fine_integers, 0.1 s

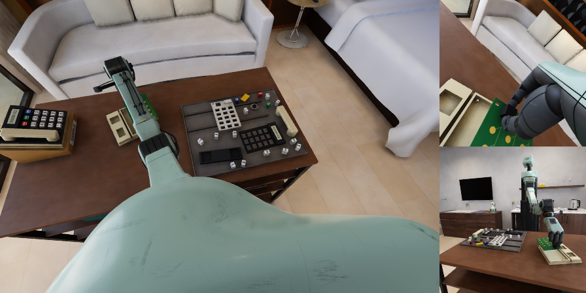R 845 159 906, -1 2 -100, 99 17 -1, 7, tips 19 37 148, 21 73 150, 8 54 76, -13 51 67. Base. Head -20 60. Camera 92 -23 1567, 46 -17 -87, -35 -94 0
84460,15874,90582,-20133,-23830,-55,681,1934,3749,14823,2112,7278,14958,825,5400,7588,-1344,5121,6700,0,0,0,-3531,10550

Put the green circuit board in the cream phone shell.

85442,19055,89265,-19850,-24132,-224,0,2161,5614,14247,2364,5585,14364,818,5371,7649,-1342,5125,6692,-1,0,0,-3528,10550
